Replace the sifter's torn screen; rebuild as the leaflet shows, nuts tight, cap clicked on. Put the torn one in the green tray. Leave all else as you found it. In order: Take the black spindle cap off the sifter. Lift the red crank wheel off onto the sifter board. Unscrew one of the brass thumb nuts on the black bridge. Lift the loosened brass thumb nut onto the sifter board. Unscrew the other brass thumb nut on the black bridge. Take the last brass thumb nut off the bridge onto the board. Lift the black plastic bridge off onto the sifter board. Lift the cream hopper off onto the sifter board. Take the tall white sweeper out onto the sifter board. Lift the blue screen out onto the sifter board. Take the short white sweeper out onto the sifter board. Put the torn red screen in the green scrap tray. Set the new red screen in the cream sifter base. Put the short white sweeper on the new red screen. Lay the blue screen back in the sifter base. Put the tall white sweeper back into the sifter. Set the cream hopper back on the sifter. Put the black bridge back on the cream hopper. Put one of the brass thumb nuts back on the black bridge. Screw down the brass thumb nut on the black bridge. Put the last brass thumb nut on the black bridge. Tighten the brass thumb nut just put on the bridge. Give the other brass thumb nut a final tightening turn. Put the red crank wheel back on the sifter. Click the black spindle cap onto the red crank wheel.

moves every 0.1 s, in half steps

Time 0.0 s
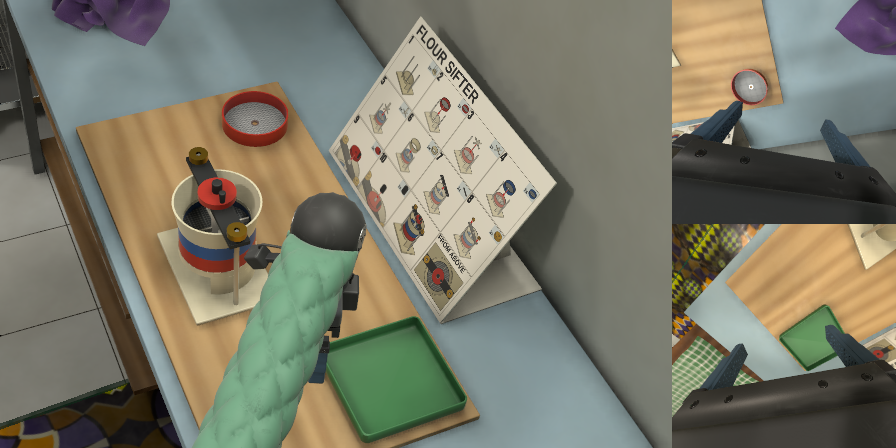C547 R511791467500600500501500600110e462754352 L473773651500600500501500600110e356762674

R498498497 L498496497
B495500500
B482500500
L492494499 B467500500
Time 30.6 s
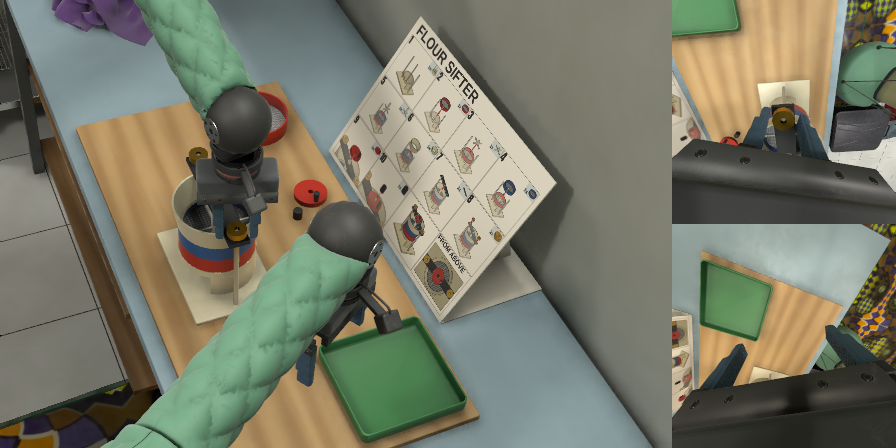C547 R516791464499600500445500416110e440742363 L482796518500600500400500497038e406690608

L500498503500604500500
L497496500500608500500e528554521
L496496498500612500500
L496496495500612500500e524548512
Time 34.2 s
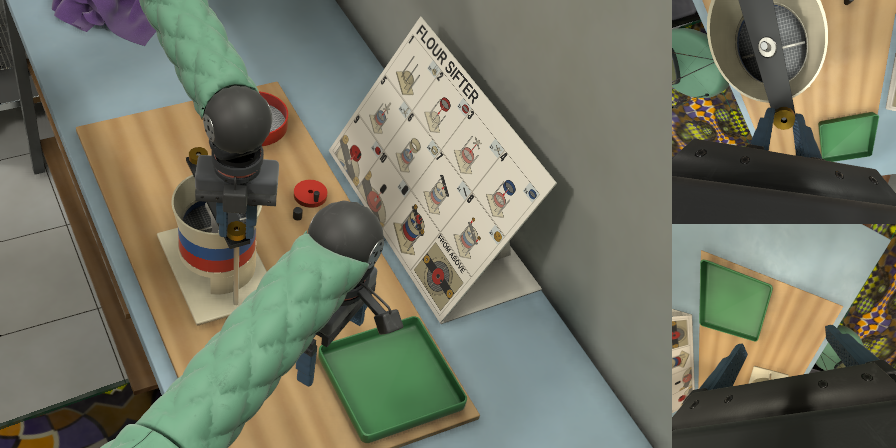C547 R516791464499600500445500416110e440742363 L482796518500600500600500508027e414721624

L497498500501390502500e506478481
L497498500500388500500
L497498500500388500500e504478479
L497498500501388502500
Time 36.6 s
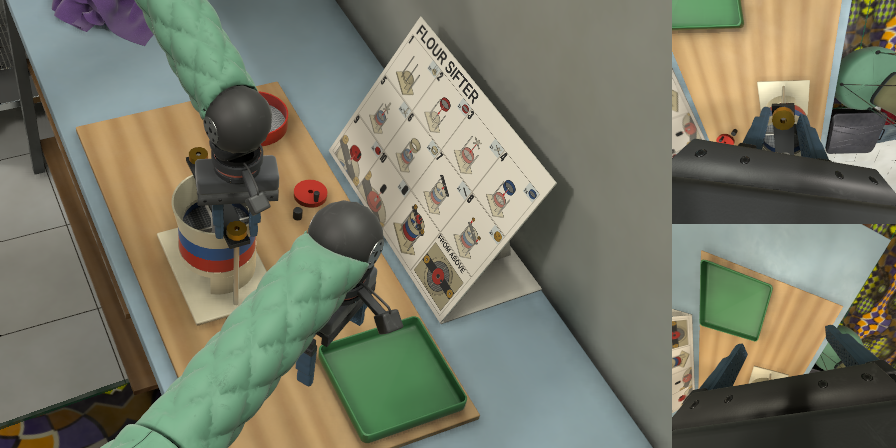C547 R516791464499600500445500416110e440742363 L482796518500600500401500488038e407692609

L499496498500584500500
L499496498500608500500e527554522
L498500501500612500500e526554521
L497498500500612500500
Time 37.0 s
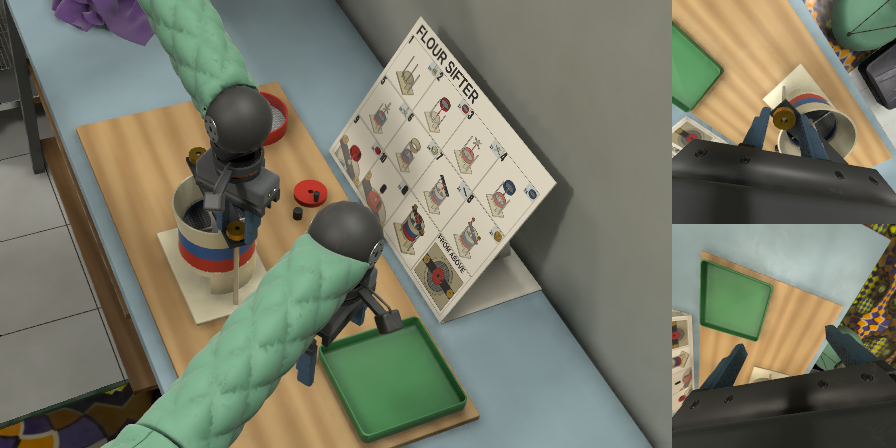C547 R516791464499600500445500416110e440742363 L483796518500600500415500553038e409700614

L496496498500614500500e524550515
L498498497500612500500
L498498497500612500500e523544508
L497498500500614500500
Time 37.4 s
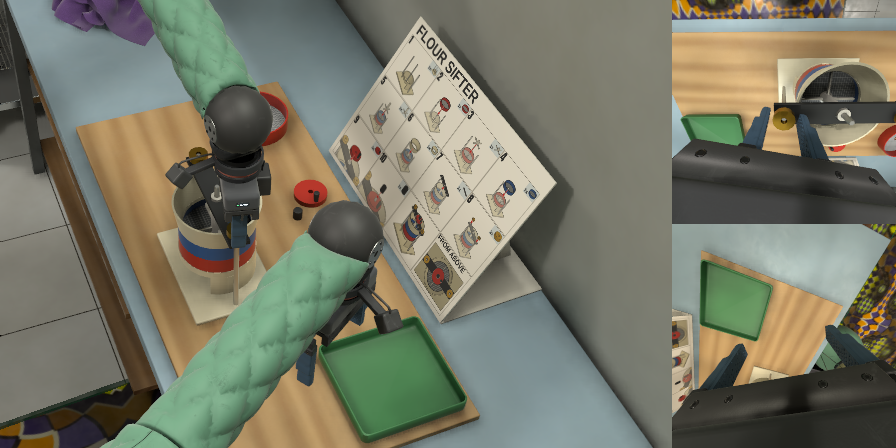C547 R516791464499600500445500416110e440742363 L482796518500600500493500600038e411708619

L497496500500614500500e520540507
L499498498500610500500
L498496497500610500500e518536501
L497498500500612500500
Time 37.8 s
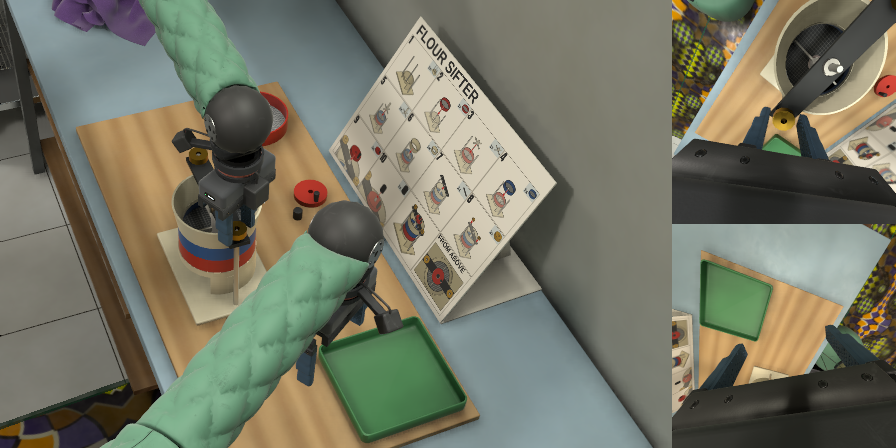C547 R516791464499600500445500416110e440742363 L482796518500600500570500572038e413716622

L498496497500612500500e517534502
L498498497500612500500
L498496497500610500500e518530497
L497498500500612500500
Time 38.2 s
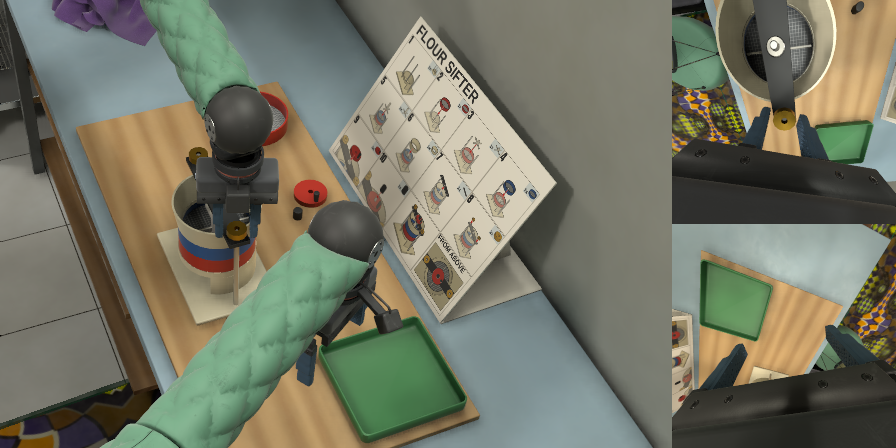C547 R516791464499600500445500416110e440742363 L482796518499600500600501497038e415722624

L499496498499612498500e516530498
L497498500500614500500
L498496497502614499500e516528495
L498498497500610500500
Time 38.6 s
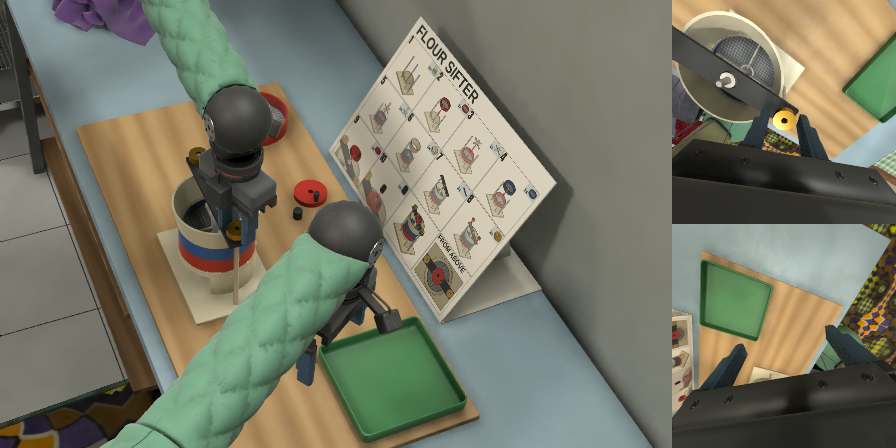C547 R516791464499600500445500416110e440742363 L482796519500600500572500430038e416727625

L498498497500606500500e513526498
L499498498499568498500
L499496498500526500500
hold
